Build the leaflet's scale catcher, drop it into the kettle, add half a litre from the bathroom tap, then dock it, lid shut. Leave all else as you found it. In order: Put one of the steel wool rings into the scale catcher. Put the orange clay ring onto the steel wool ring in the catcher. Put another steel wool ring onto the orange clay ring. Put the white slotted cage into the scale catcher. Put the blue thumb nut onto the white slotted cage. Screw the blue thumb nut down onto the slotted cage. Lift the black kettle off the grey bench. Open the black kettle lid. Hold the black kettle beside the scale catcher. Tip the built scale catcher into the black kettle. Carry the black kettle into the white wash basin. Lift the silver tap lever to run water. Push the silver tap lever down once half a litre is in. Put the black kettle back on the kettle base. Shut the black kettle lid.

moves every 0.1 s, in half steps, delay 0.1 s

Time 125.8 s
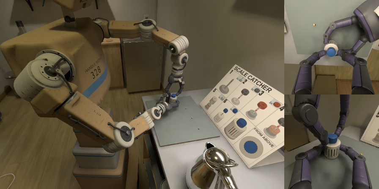C536 R548648433559521578580500440037t500473645i500527646e479611335 L549638434500600500404500472026t500522645i500479647e508553465

Lt500496501i500499500
Li500499500
Lt500498500
Lt500493497i500514496
L497498502t500484493i500527489
Lt500478489i500535482
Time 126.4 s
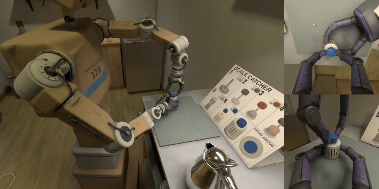C536 R548648433559521578580500440037t500473645i500527646e479611335 L549638434500600500404500472020t500518646i500481647e508553465

Li500533483
L494500501t500477489i500533483
L496502500
L496504500500508500500t500478490i500534483
L496502500500548500500
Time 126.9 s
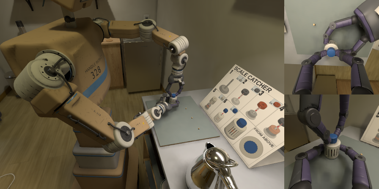C536 R548648433559521578580500440037t500473645i500527646e479611335 L549639434500600500404500472018t500517645i500482646e508553465

L496502500500594500500
L496502500500622500500
L496500500500630500500
L496500500500630500500e499476494
L496502500500626500500
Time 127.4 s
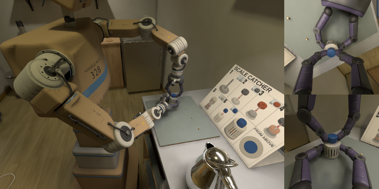C536 R548648433559521578580500440037t500473645i500527646e479611335 L549639435500600500416500555018t500517645i500482646e507549465

L496500500500630500500
L495500499498628501500e499498494
L495502499498626501500e500512496
L496502500500628500500e502512496
L494502501500626500500e502506496
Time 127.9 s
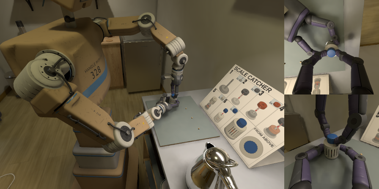C536 R548648433559521578580500440037t500473645i500527646e479611335 L549639435500600500512500599018t500517645i500482646e507546465

L494500501500628500500e499506494
L494502501500628500500e499508494
L494502501500628500500
L494502501500630500500e502504496
L494500501500628500500e502508496
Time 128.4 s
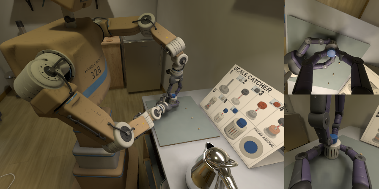C536 R548648433559521578580500440037t500473645i500527646e478611335 L549639434500600500595500532017t500517645i500483646e507546465

L494502501500626500500e503510498
L494502501500628500500e499508494
L494502501500628500500e499504494
L495502503500626500500e500508496
L495500503500628500500e500510496
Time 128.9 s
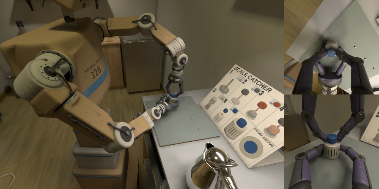C536 R548648433559521578580500440037t500473645i500527646e479611335 L549639434500600500571500430017t500517645i500483646e507546465

L495502503500628500500
L495502503500626500500e499502494
L495500503500628500500e500506496
L497500502500626500500
L497502502500622500500
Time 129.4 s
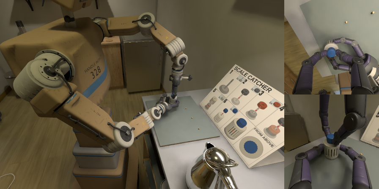C536 R548648433559521578580500440037t500473645i500527646e478611335 L549639434500600500469500405017t500517645i500483646e507545464

L495500503500578500500
hold
L497500502498506501500
hold
hold
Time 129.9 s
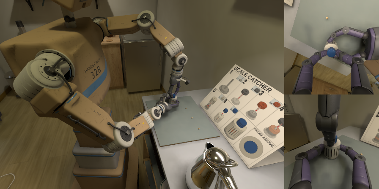C536 R548648433559521578580500440037t500473645i500527646e479611335 L549639434499600500430499429018t500517645i500483646e507543464

L497496502t500483493i500526488
L497492502t500494498i500509497
Lt500501500i500499500
L496494500500492500500t500503500i500497500
L496496500502450499500t500504500i500496500
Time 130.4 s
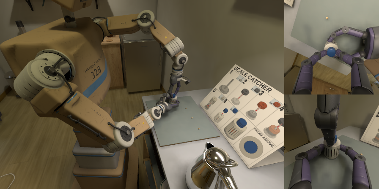C536 R548648433559521578580500440037t500473645i500527646e479611335 L549638435499600500431499428023t500519646i500480647e507543464

L496498500502406499500
L497498499500382500500
L497498502500376500500t500501500
L497496502500374500500t500501500
L496498500500376500500t500502500
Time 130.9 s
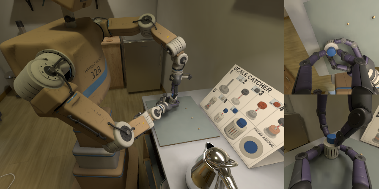C536 R548648433559521578580500440037t500473645i500527646e479611335 L549638435500600500521500402029t500522646i500477647e508548466

L496498500500374500500
L496498500501372502500e500516488
L496498500501376502500
L496496500502376499500e502504492
L494498501502376499500e501500495
